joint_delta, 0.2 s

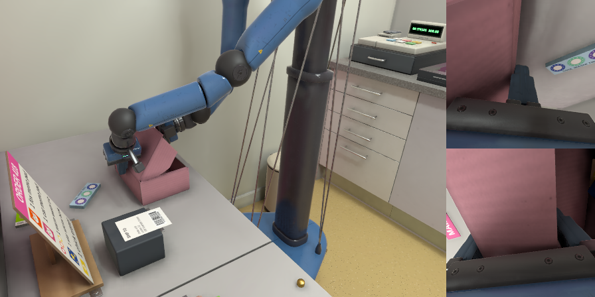R joints -39 0 84 -78 -38 -6, 569 2 154, 98 1 -22, -22 0 -98, 94. L joints -10 39 37 31 -73 -88, 625 4 73, 0 -50 -87, 100 0 0, 0. Torso joints 775. Base. Camera 814 923 608, -46 -76 -46, -86 51 0

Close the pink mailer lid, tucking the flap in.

R502506480433506562500 L499491511502503502500 B500500500
